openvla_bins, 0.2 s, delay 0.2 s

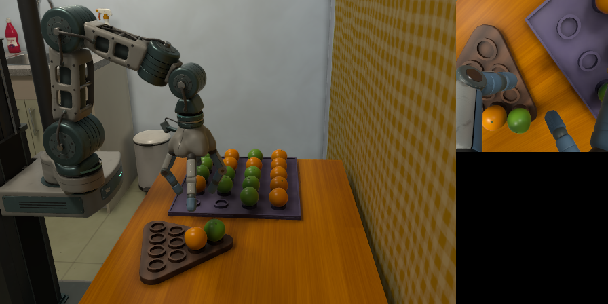R -79 86 1048, 3 93 37, 100 -4 0, 58, tips 0 -39 157, 123 0 138, 0 39 157, -124 0 138. Base. Camera 580, -3 -93 -37

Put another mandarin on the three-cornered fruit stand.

125 115 163 127 104 118 93 128 128 128 128 128 128 128 128 128 128 128 128 128 128 128
